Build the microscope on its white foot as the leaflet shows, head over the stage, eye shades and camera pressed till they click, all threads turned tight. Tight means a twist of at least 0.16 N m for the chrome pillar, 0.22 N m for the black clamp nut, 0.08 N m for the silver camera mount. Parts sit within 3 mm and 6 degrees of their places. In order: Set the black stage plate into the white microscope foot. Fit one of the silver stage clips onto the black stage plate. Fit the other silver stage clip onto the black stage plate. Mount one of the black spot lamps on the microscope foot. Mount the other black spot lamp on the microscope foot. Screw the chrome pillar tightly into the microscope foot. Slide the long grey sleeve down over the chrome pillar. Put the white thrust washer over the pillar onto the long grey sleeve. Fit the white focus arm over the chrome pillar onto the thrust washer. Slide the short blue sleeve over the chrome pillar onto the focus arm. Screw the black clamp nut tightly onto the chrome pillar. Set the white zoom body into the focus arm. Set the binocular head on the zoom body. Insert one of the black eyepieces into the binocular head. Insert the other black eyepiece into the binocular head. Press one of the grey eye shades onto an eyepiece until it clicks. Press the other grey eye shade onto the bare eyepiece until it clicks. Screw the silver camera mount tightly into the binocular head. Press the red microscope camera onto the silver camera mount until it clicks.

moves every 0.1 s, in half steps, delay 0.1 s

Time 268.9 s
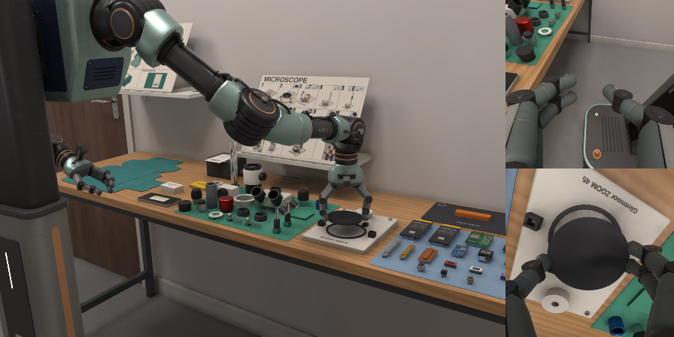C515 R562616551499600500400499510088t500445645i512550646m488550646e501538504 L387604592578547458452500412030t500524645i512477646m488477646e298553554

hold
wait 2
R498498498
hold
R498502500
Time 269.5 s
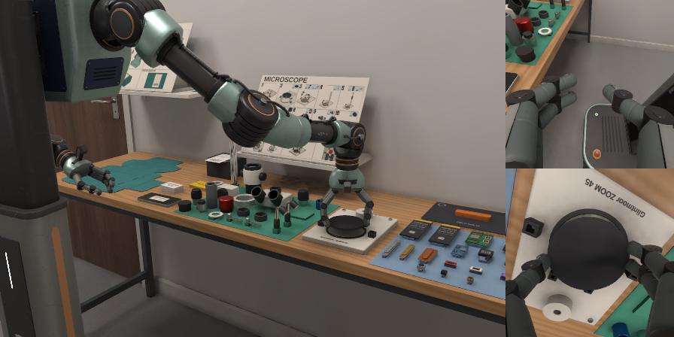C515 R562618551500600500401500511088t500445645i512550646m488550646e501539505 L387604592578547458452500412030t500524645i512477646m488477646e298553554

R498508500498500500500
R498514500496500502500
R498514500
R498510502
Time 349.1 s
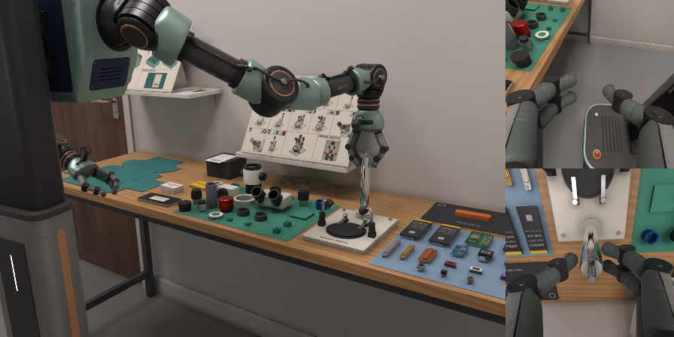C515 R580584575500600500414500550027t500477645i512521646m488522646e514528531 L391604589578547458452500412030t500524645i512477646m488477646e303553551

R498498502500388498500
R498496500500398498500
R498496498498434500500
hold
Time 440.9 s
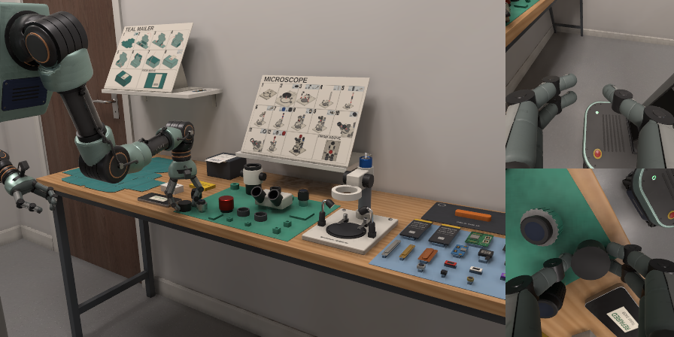C515 R445624610500600500409500459037t500472646i512527646m488526647e408569539 L346612582578547458452500412030t500524645i512477646m488477646e257562544

Rt500501500i500496500m500499500
Rt500504499i500498500m500497499
Rt500510497i500494499m500493498
Rt500516494i500490497m500488496
Rt500516494i500489496
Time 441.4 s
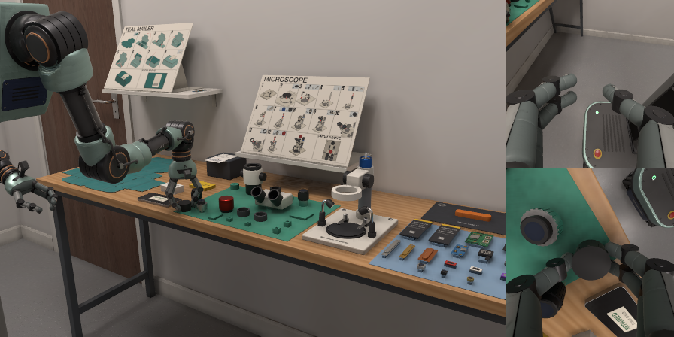C515 R445624610500600500409500459032t500475645i512525647m488524647e408569539 L346612582578547458452500412030t500524645i512477646m488477646e257562544

Rt500515495i500488496m500487496
hold
Ri500488497
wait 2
R500478498
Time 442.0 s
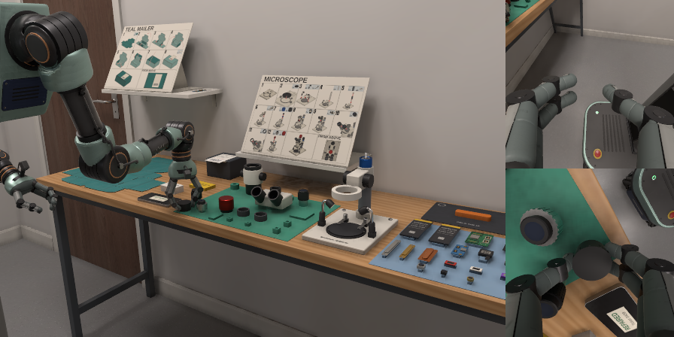C515 R445624610500600500409500459031t500477645i512524646m488524646e408569539 L346612582578547458452500412030t500524645i512477646m488477646e257562544

R500456500
R503428512502498500500
R510414525500496500500
R520414548500494500500
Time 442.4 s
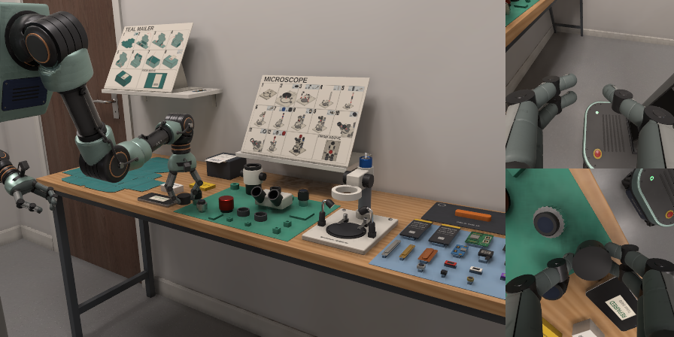C515 R445616611500600500409500459031t500477645i512524646m488524646e408569541 L346612582578547458452500412030t500524645i512477646m488477646e257562544

R528428567498494500500
R530436581498492500500
R530438585500490500500
R526434583500490502500
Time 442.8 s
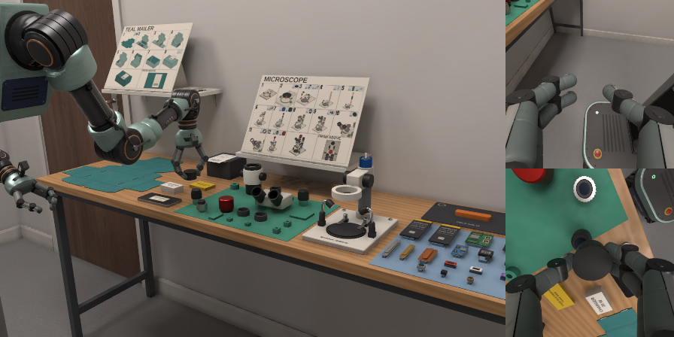C515 R450600624500600499411499454031t500477645i512524646m488524646e415560555 L346613582578547458452500412030t500524645i512477646m488477646e257562544

R523430578500488502500
R513420574500486500500
R500414562500486500500
R486408547498486500500
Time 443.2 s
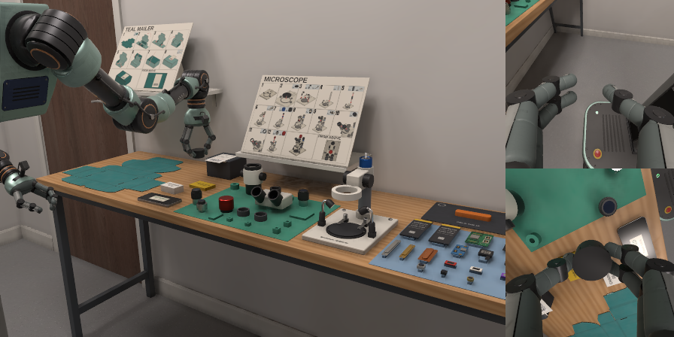C515 R455586641499600498415498447031t500477645i512524646m488524646e423542571 L346613582578547458452500412030t500524645i512477646m488477646e257561544

R477408534498484500500
R476424520500488500500
R479446508500492500500
R488472501500496500500
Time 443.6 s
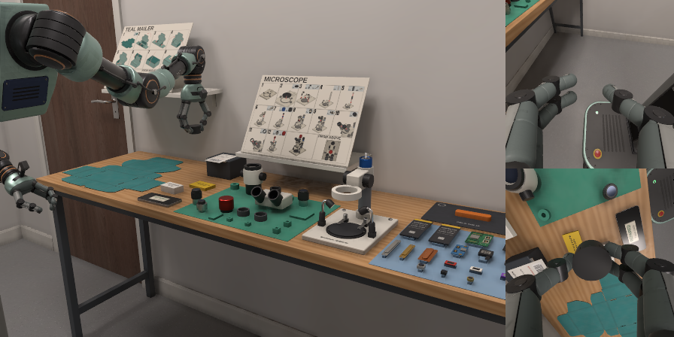C515 R451568650499600497421497438031t500477645i512524646m488524646e423528579 L346612582578547458452500412030t500524645i512477646m488477646e257561544

hold
hold
hold
hold
hold
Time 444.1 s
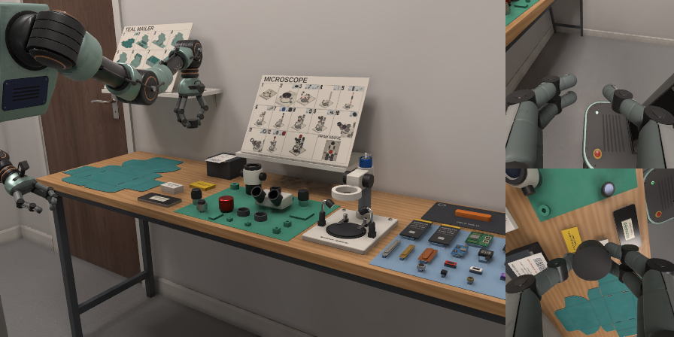C515 R450565650499600497422497437031t500477645i512524646m488524646e422527580 L346612582578547458452500412030t500524645i512477646m488477646e257561544

R500498496
hold
R500498496
hold
Rt500514496i500487496
hold
B500496500
B500490500
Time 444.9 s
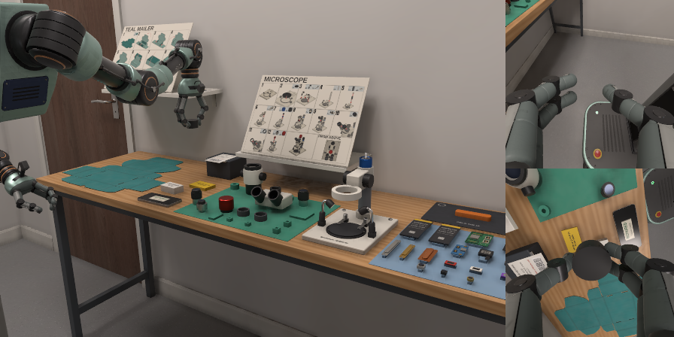C515 R450565650499600497422497437031t500476645i512524646m488524646e422527580 L346613582578547458452500412030t500524645i512477646m488477646e257561544

B500482500
B499474500
B499467500
B499460500
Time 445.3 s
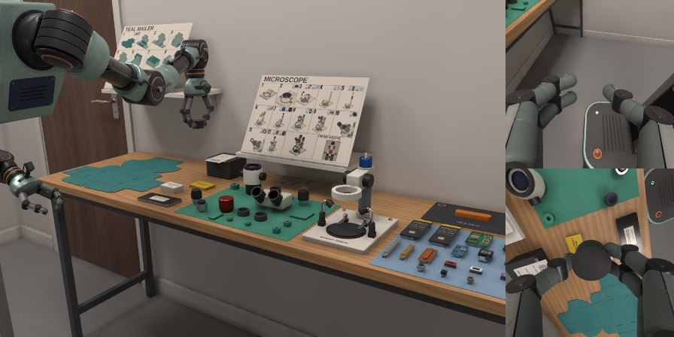C515 R457565646499600496422497437031t500476645i512524646m488524646e428527577 L353613578578547458452500412030t500524645i512477646m488477646e263561540

B499454500
B499449500
B499444500
B499439500
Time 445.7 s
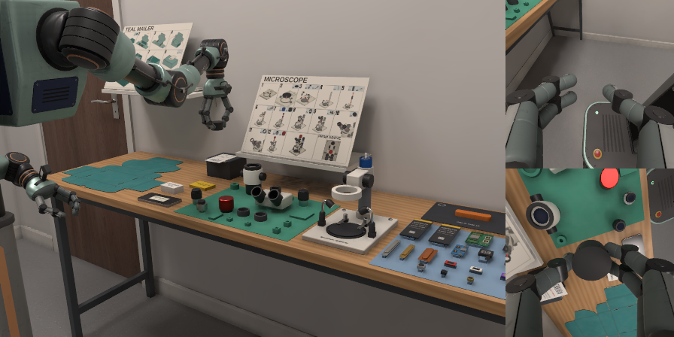C515 R474565636499600497422497437031t500476645i512524646m488524646e445527567 L370612567578547458452500412030t500524645i512477646m488477646e280561531

B499434500
B499430500
B499430500
B499426501
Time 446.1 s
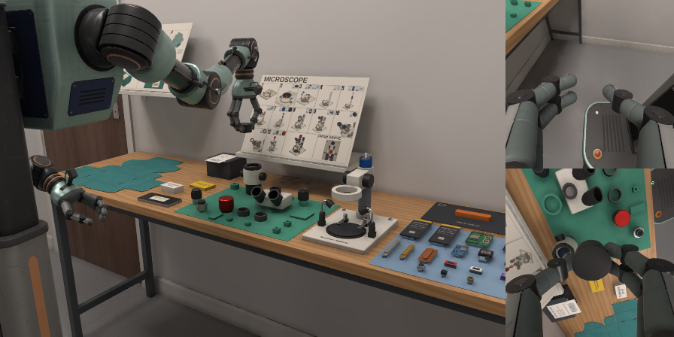C515 R499565622499600497422497437031t500476645i512524646m488524646e468527554 L395612554578547458452500412030t500524645i512477646m488477646e303561517

B499426501
B499425500
B498428500
B498429500
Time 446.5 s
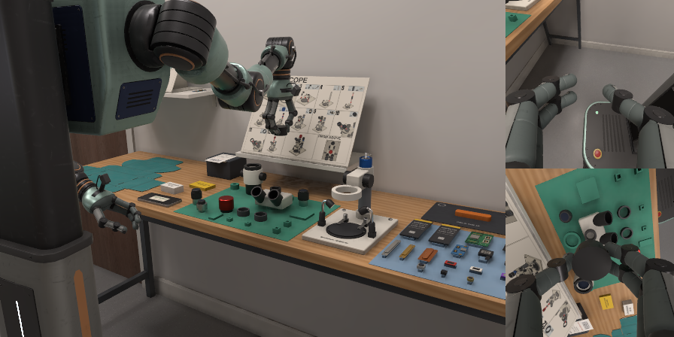C515 R526565606499600497423497437031t500476645i512524646m488524646e495527539 L422612538578547458452500412030t500524645i512477646m488477646e330561502

B499431500
B499433500
B499436500
B499441500
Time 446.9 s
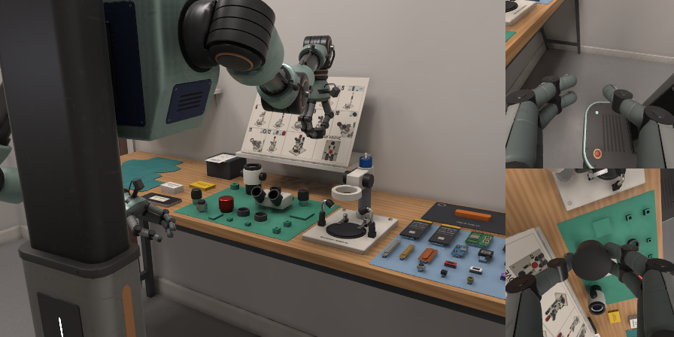C515 R551565592499600497423497437031t500476645i512524646m488524646e521527524 L447613524578547458452500412030t500524645i512477646m488477646e356561487

B499447500
B499452500
B499459500
B499465500
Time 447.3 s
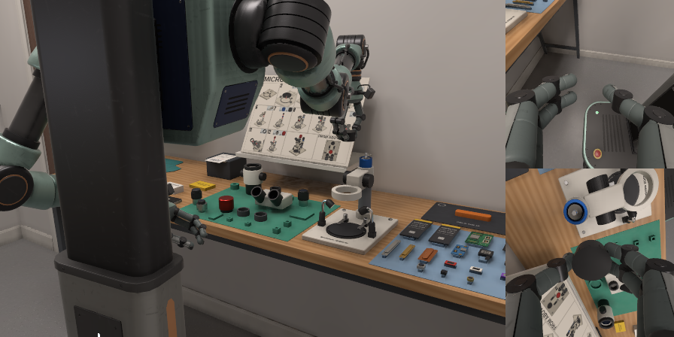C515 R571565581499600497423497437031t500476645i512524646m488524646e541527512 L467612512577547458452500412030t500524645i512477646m488477646e376561475

B500472500
B500479500
B500487500
hold
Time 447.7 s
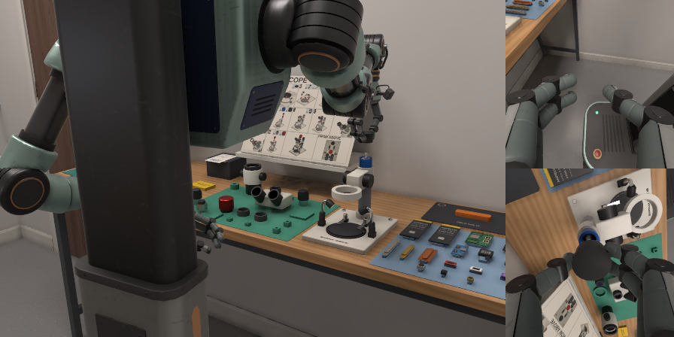C515 R580565575499600497423497437031t500476645i512524646m488524646e552527506 L476612507577547458452500412030t500524645i512477646m488477646e387561469

hold
hold
hold
hold
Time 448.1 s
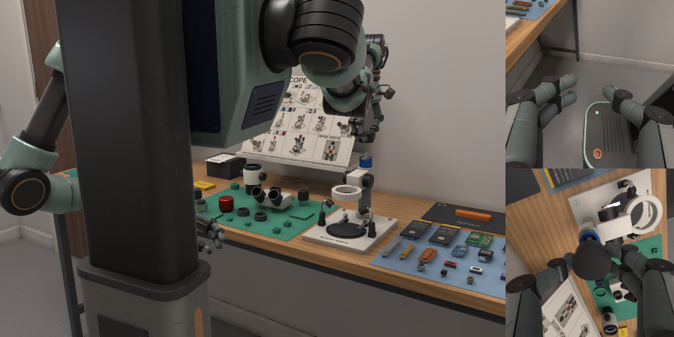C515 R580565575499600497423497437031t500476645i512524646m488524646e553527506 L476613507578547458452500412030t500524645i512477646m488477646e388561469

hold
hold
hold
hold
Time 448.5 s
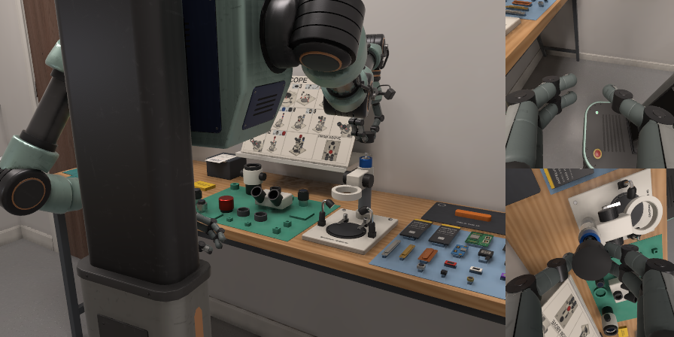C515 R580565575499600497423497437031t500476645i512524646m488524646e553527506 L476612507578547458452500412030t500524645i512477646m488477646e388561469

R498510498
R498520498
R498516498
hold
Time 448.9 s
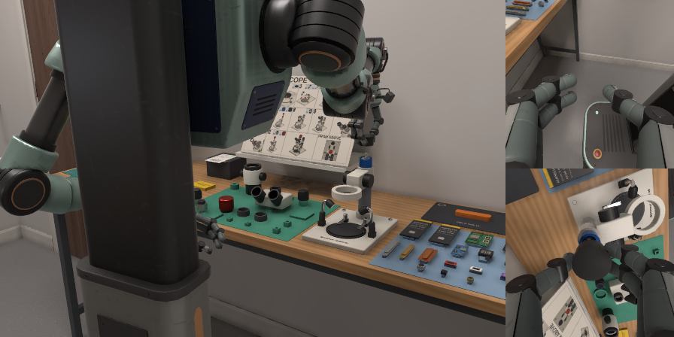C515 R580568575499600497423497437031t500476645i512524646m488524646e553528505 L476613507578547458452500412030t500524645i512477646m488477646e388561469

hold
hold
R500510496
R500522496
R500526496
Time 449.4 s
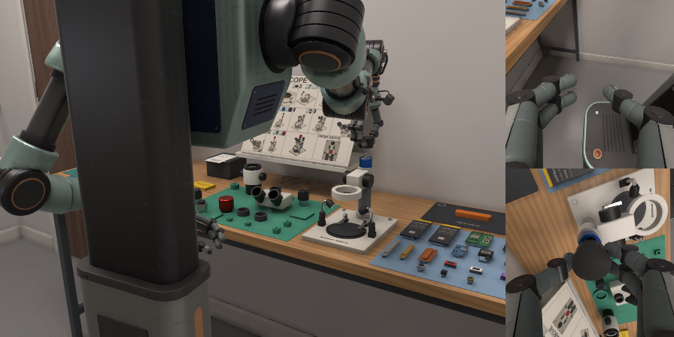C515 R580569575499600497423497437031t500476645i512524646m488524646e553529505 L476612507578547458452500412030t500524645i512477646m488477646e388561469

R502520498
R500516498
R500516498
R498512498
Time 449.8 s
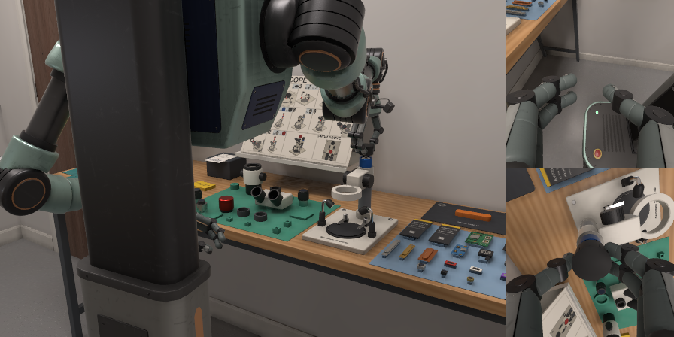C515 R580574575499600497423497437031t500476645i512524646m488524646e553530504 L476612507578547458452500412030t500524645i512477646m488477646e388561469

R500504496
hold
hold
R498500498500516500500
R500500496500536500500
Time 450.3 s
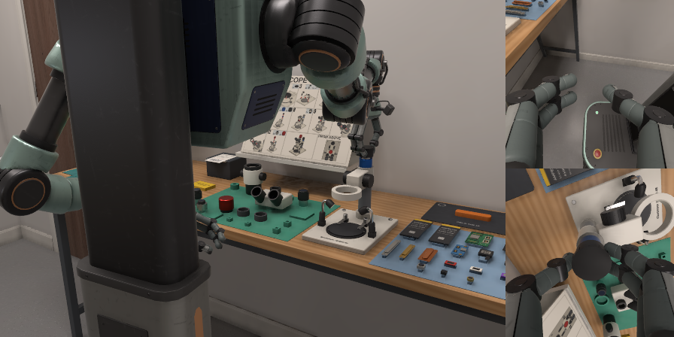C515 R580575575499600497423497437030t500476645i512524646m488523646e553531504 L476613507578547458452500412030t500524645i512477646m488477646e388561469

R500500496500558502500
R500500496500576502500
R500498496500592500500
R498498496502600500500
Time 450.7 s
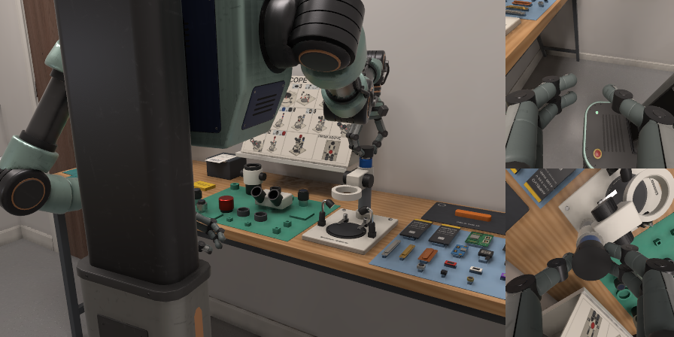C515 R580575575497600497404497471030t500476645i512524646m488523646e553531504 L476613507578547458452500412030t500524645i512477646m488477646e388561469

R498498496502608500500
R498498496500608500500
R498498496500610500500
R498498496500608500500
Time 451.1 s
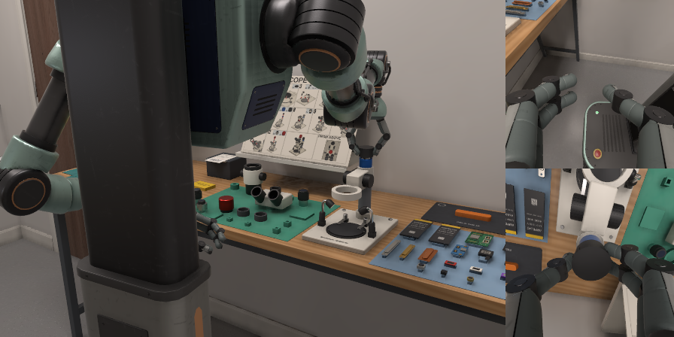C515 R580575575497600500410497544030t500476645i512524646m488523646e553533503 L476612507578547458452500412030t500524645i512477646m488477646e388561469

R498498496502608502500
R498498496502608500500
R498498496500608500500
R498498498500608500500
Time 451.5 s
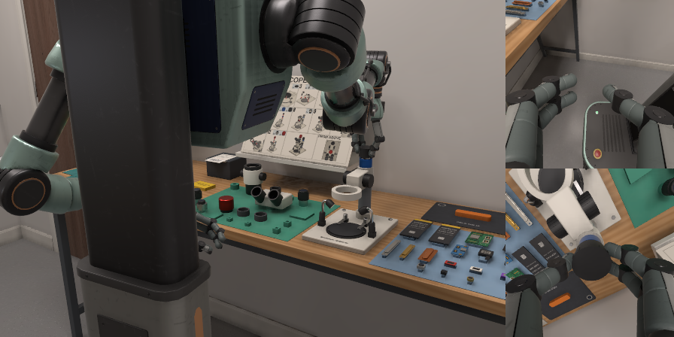C515 R580575575497600502467497594030t500476645i512524646m488523646e552536501 L476612507578547458452500412030t500524645i512477646m488477646e388561469

R498496498502608500500
R498496498502610500500
R498496498502606500500
R498496498502606500500
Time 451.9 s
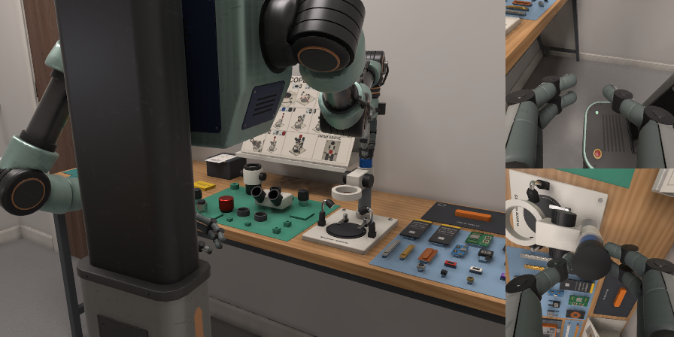C515 R580575575500600503544497590030t500476645i512524646m488523646e551537501 L476613507578547458452500412030t500524645i512477646m488477646e388561469

R498496498500608500500
R498496500500608500500
R498496500502610500500
R498496498502608500500
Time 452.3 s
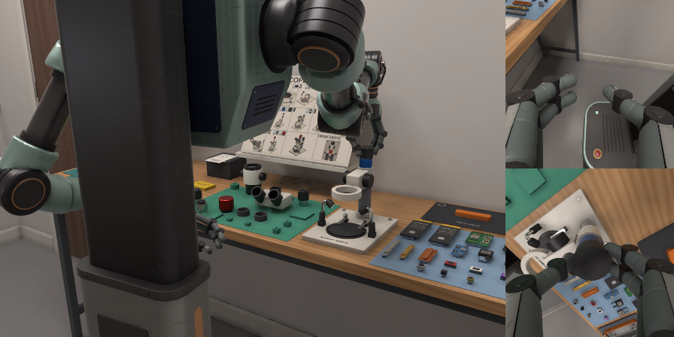C515 R579575575502600502594497533030t500476645i512524646m488523646e550536502 L476613507578547458452500412030t500524645i512477646m488477646e388561469

R500496498500608500500
R500496500500606500500
R500496498500608500500
R500496498502608500500
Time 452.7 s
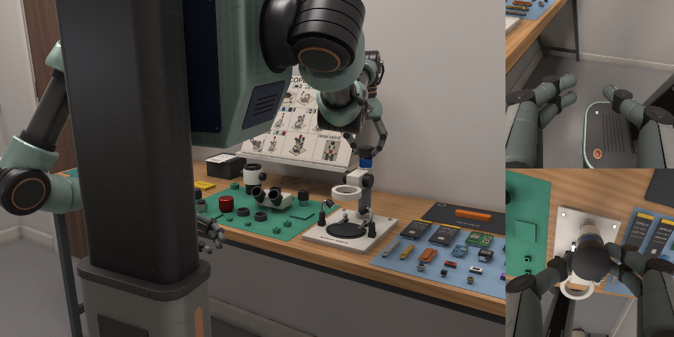C515 R580575575503600500590497457030t500476645i512524646m488523646e550535503 L476613507578547458452500412030t500524645i512477646m488477646e388561469

R500498498500608500500
R500496498500608500500
R500496498500608500500
R500496498500600500500
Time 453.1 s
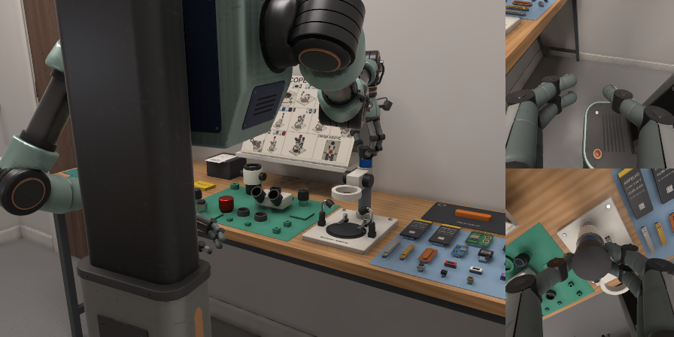C515 R580575576502600498534497406030t500476645i512524646m488523646e551533504 L476612507578547458452500412030t500524645i512477646m488477646e388561469

R500496498500564500500
hold
R498496496500504500500
hold
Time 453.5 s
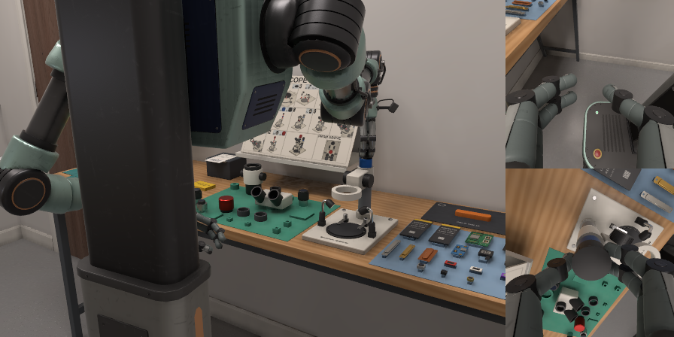C515 R580575576501600497487497401030t500476645i512524646m488523646e551531504 L476612507578547458452500412030t500524645i512477646m488477646e388561469

hold
R498496496504496500500t500511497i500490497m500491498
R499496494508492503500t500504499i500497499m500497499
R498496496506484503500t500499500i500501500m500501500
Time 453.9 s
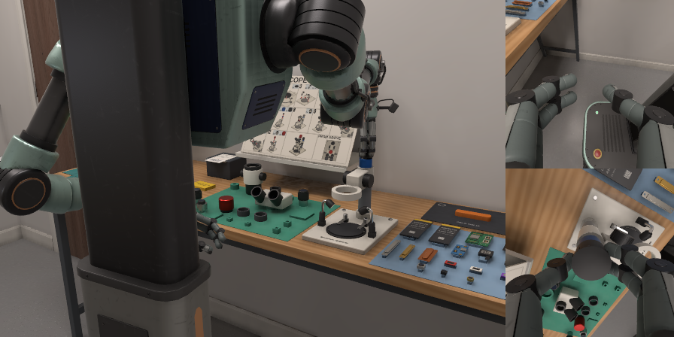C515 R580575575501600499488499401031t500476645i512524646m488523646e551532504 L476613507578547458452500412030t500524645i512477646m488477646e388561469

R498496496502472502500t500498500i500502500m500502500
R498496498500440500500t500498499i500504500m500504500
R500498498500408498500t500497499i500504500m500505500
R498498498500392498500t500496499i500505500m500505500
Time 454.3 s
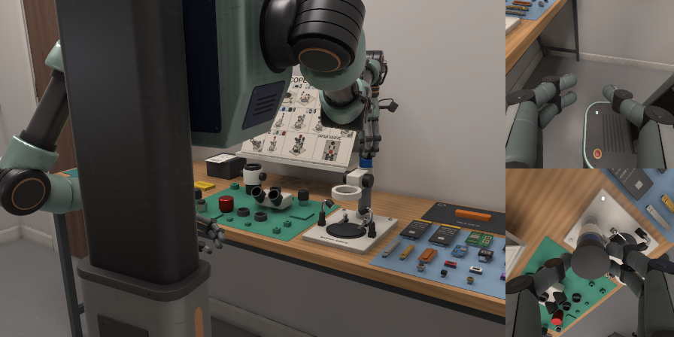C515 R580575575500600500520500402037t500472645i512527646m488526646e551534503 L476612507578547458452500412030t500524645i512477646m488477646e388561469

R498498496500390500500t500496500i500503500
R500498496500390500500
R500498496500388500500
R500498496500390500500
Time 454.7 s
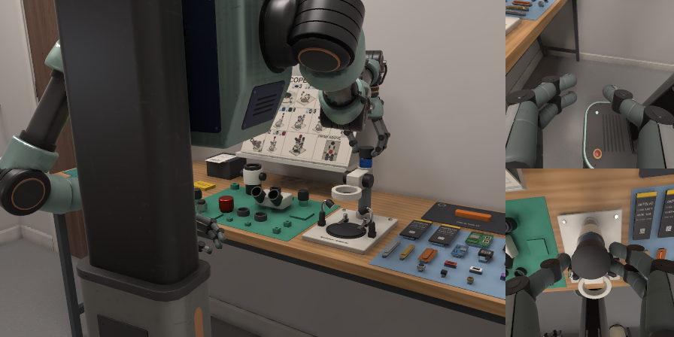C515 R580575575500600500584500446045t500469645i512530646m488530646e551534503 L476613507578547458452500412030t500524645i512477646m488477646e388561469

R500498496500390500500
R500498496500388500500
R500498496500390498500
R500498496500390498500
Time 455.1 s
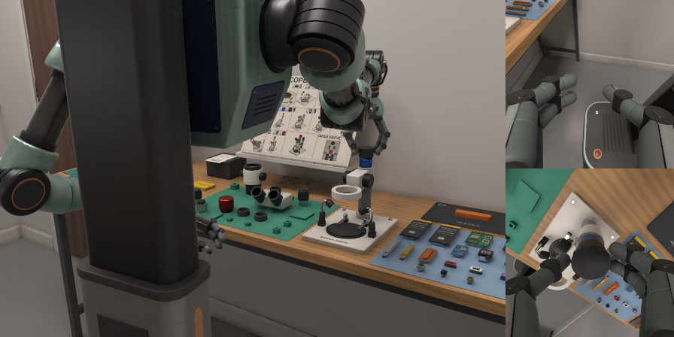C515 R580575575500600500597500523045t500468645i512530646m488530646e551534503 L476612507578547458452500412030t500524645i512477646m488477646e388561469

R498498496500388500500
R500498498500388500500
R500498498500392500500
R500498498500392500500
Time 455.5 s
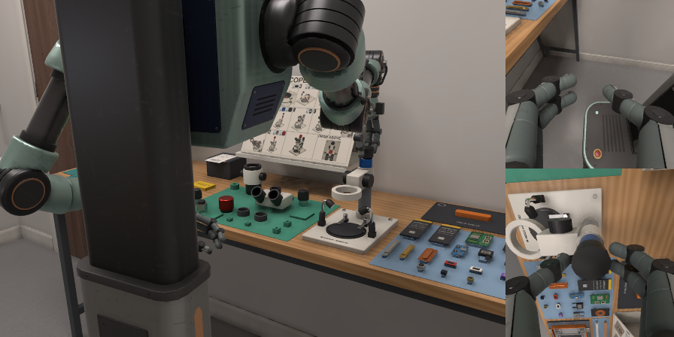C515 R580575575500600500550500586045t500468645i512530646m488530646e551535502 L476612507578547458452500412030t500524645i512477646m488477646e388561469

R500498496500390500500
R502498496500388498500
R502498498500390498500
R500498498500390500500
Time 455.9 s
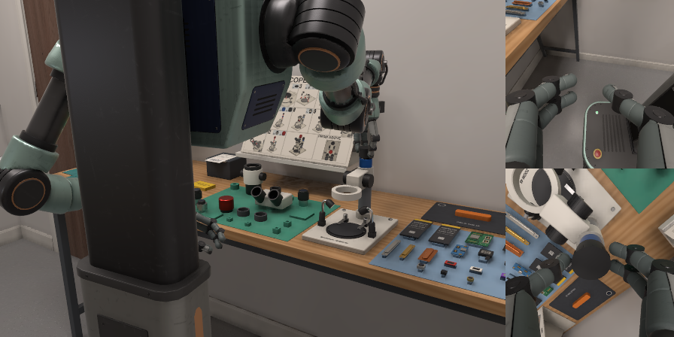C515 R580575575500600500473500596045t500468645i512530646m488530646e551535502 L476612507578547458452500412030t500524645i512477646m488477646e388561469

R500498498498392500500
R500498498498390500500
R500498498500390500500
R500498498502390500500
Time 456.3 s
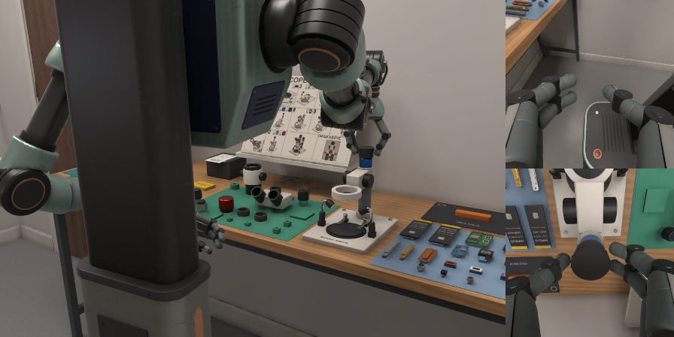C515 R580575575500600499412500547045t500468645i512530646m488530646e552534503 L476613507578547458452500412030t500524645i512477646m488477646e388561469

R500498498500392500500
R500498498500390500500
R500498500500394500500
R500498498500434498500
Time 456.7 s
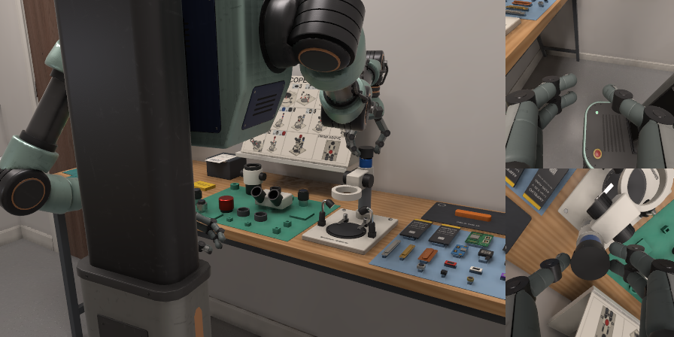C515 R580575575500600500404500471045t500468645i512530646m488530646e552534503 L476612507578547458452500412030t500524645i512477646m488477646e388561469

hold
hold
hold
R498498498500504502500t500504500i500497500m500496500
